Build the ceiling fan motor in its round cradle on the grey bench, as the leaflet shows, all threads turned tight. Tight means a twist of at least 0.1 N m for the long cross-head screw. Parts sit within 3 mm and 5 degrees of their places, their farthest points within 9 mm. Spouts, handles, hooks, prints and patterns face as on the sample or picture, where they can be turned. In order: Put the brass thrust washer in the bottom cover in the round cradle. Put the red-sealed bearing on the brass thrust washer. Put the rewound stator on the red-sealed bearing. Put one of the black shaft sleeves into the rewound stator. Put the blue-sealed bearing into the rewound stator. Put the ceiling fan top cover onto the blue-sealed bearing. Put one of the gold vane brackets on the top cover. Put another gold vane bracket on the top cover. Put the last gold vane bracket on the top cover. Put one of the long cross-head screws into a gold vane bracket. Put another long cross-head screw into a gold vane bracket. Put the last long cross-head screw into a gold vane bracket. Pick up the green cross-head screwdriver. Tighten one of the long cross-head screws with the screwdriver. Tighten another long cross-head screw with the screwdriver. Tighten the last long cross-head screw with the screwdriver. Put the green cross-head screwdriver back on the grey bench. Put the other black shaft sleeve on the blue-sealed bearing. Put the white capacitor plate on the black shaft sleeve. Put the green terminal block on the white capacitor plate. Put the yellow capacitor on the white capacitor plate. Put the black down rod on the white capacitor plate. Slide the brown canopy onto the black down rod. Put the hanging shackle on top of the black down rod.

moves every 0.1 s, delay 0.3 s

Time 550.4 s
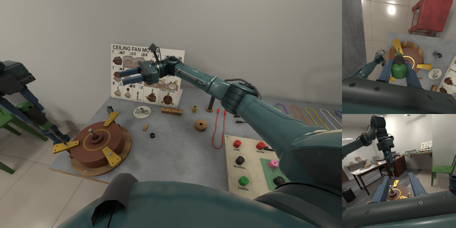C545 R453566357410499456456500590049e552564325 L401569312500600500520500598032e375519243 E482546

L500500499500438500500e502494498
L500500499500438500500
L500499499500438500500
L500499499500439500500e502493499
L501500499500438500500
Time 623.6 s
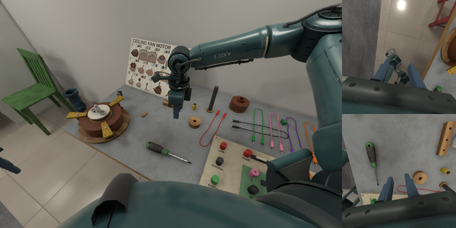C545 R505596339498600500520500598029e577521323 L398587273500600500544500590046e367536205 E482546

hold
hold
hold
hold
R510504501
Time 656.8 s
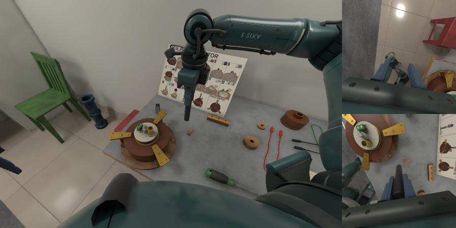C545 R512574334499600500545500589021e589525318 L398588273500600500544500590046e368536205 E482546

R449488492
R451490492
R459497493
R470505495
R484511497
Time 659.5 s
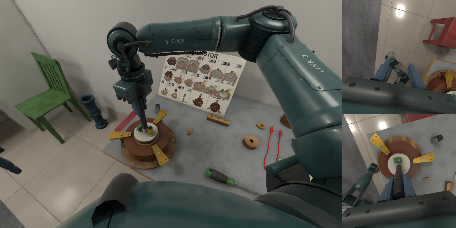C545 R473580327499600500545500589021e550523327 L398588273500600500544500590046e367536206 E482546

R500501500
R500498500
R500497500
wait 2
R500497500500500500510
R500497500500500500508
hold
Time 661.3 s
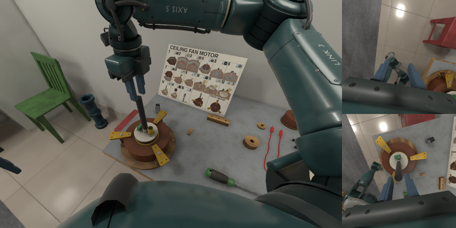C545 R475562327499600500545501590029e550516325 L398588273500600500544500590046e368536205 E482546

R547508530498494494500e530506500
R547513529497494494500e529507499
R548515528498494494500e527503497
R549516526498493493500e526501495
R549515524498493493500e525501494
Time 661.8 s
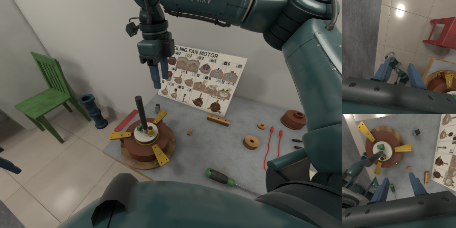C545 R494560341508600496536501593051e561516324 L398588273500600500544500590046e367536205 E482546

R550515523498493493500
R551515522499494493500
R552515520499494493500
R553515518499493493500
R553515516499493493500
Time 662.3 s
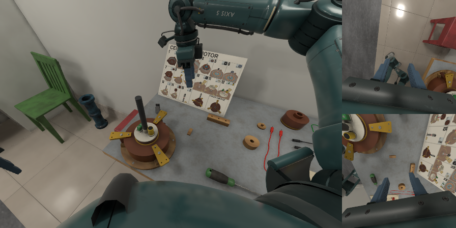C545 R521568354520598495524501597051e575518322 L398588273500600500544500590046e368536205 E482546

R553515514499493493500
R554515512499493493500
R554515510499493493500
R554515509500493493500e524506486
R555515507500493493500e523504485
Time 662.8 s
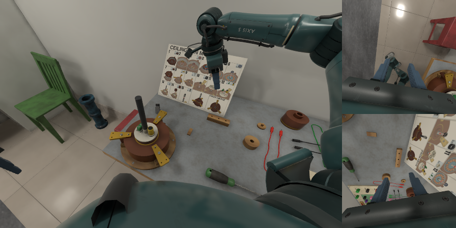C545 R549576363533594496512500599051e588523318 L398588273500600500544500590046e368536205 E482546

R554514505500493493500e523506484
R554515503500493492500
R555515501501493493500
R555515499501493493500
R554514497501493493500
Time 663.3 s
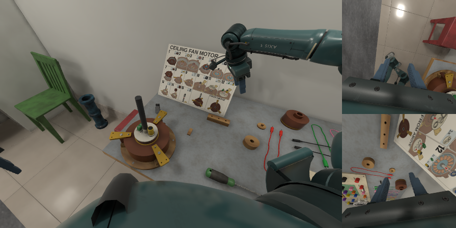C545 R578584367545589500499500600051e601527311 L398588273500600500544500590046e368536205 E482546

R554514496501493493500
R554514494501493493500
R554514492501494493500
R554514490501494493500
R553514489501493494500
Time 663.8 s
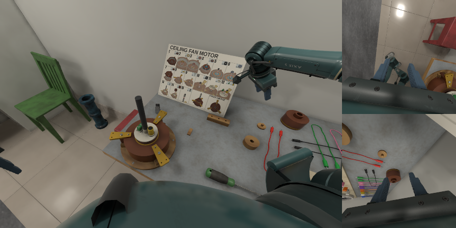C545 R610592366556582509485499599051e616535296 L398588273500600500544500590046e368536205 E482546

R552514488502493494500
R552513487502494493500
R547515486502495494500
R539519488502495495500
R527521491
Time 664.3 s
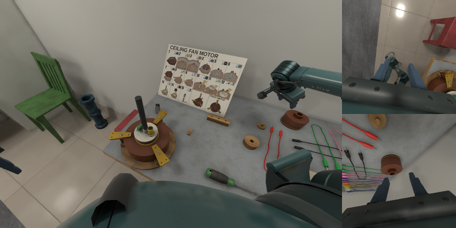C545 R636599360564575517474500597051e624541283 L398588273500600500544500590046e367536205 E482546

R513519496500498498500
R504513499500499499500
hold
hold
hold
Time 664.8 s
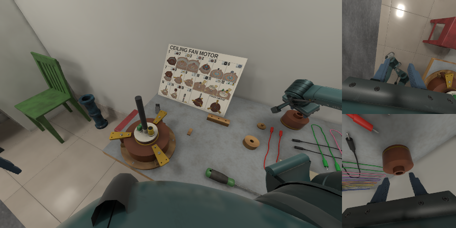C545 R651609356567570523468500595051e627544274 L398588273500600500544500590046e368536205 E482546

R504503502
R509508504
R512512505
R513513505
R510510503
R507506502
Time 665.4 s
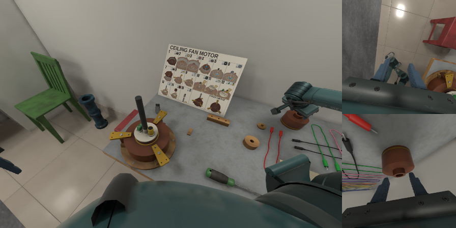C545 R653610357567570523468500595051e627544275 L398588273500600500544500590046e368536205 E482546

R503503501
hold
hold
R500500500501500500460
R500500500501500500460
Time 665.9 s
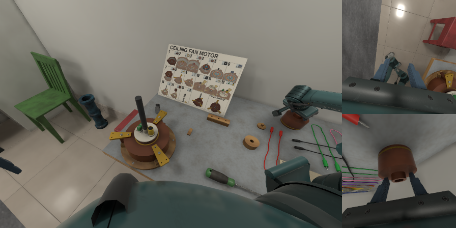C545 R657615358567570522468500595051e626543278 L398588273500600500544500590046e368536205 E482546

R500500500500500500460
R500500500500500500464
hold
hold
hold
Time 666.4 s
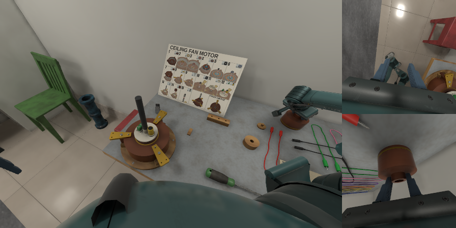C545 R657615358567570523468499595035e626543278 L398588273500600500544500590046e368536205 E482546

hold
R498491500
R494481501500499500500
R481475503500495500500
R466474505500492500500
R455476507500490500500
R450478507500488500500
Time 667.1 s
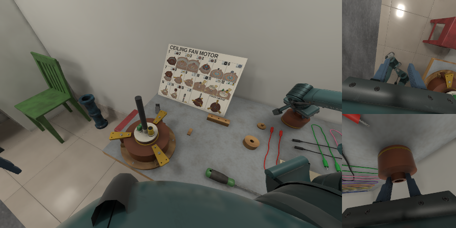C545 R656611358567570523468499595034e626543276 L398588273500600500544500590046e367536205 E482546

R447479506500487500500
R447480505500487500500
R447480504500487500500
R446479504500487500500
R446479502500487500500
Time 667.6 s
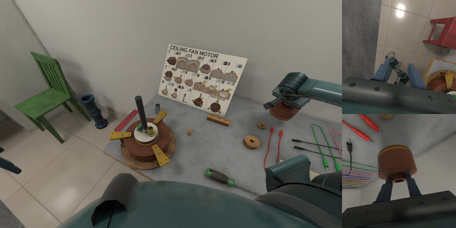C545 R633599361561570536450499587034e627543273 L398588273500600500544500590046e367536205 E482546

R447480501500487500500
R446479500500487500500
R446479499500487500500
R447479498500487500500
R448479497500487500500
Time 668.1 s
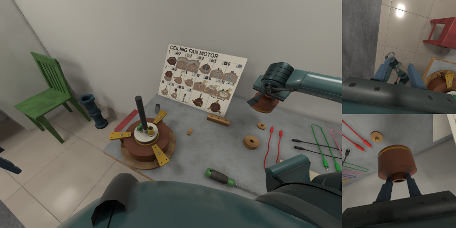C545 R605588363551570550431499572034e626542279 L398588273500600500544500590046e368536205 E482546

R447479496500487500500
R447479494500487500500e484487525
R446479493500487500500e481483527
R447479492500487500500e480482526
R447480491500487500500
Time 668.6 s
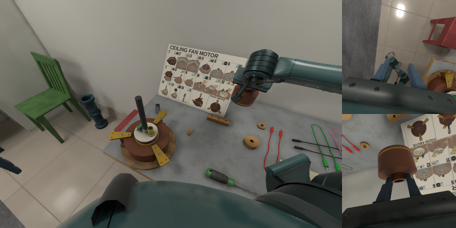C545 R576577361538570560416499554034e620538290 L398588273500600500544500590046e367536205 E482546

R448479490500487500500
R448479488500487500500
R448479487500487500500
R448479486500487500500
R448479486500487500500
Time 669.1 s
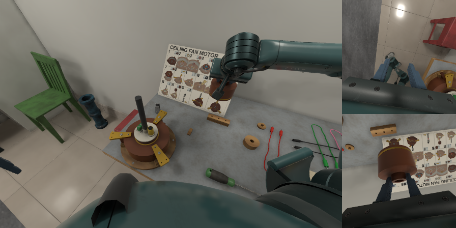C545 R548566356523570568405499533034e609529304 L398588273500600500544500590046e368536205 E482546

R449479484500487501500e466478516
R449479483500487501500
R450478482500487500500
R449478481500487500500
R450480480500487500500
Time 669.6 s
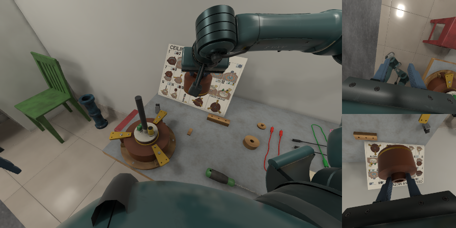C545 R520555348506570571400499509034e592519315 L398588273500600500544500590046e368536205 E482546

R450482478500487500500
R449487477500486500500
R450494476501487500500e461488502
R458505479501489501500e466494502
R468516484500491501500e474502503
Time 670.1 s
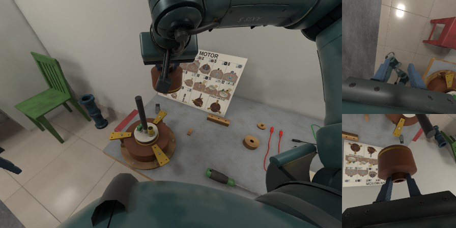C545 R493544337489571570401499486034e572510320 L398588273500600500544500590046e367536205 E482546

R482529491
R492537496500498500500
R498532499500499500500
R500521499
R501510500
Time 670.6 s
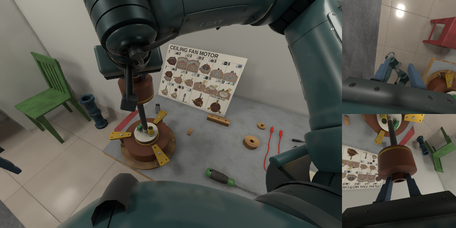C545 R474549328477570567405499469034e555508322 L398588273500600500544500590046e368536205 E482546

hold
R500500500
hold
R500500500
R501504500
